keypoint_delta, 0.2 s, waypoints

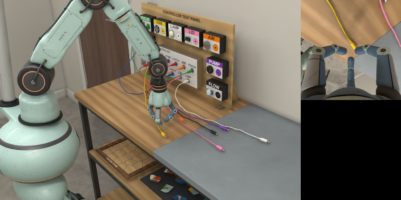R -5 767 1294, 0 100 0, 73 0 -68, 22, tips 0 -19 132, 17 9 133, -16 9 133. Base. Camera 828, -3 45 89, 100 7 0

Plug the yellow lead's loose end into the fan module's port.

R498556506496500502504500498t500499500i500500500m499500500 B500499500
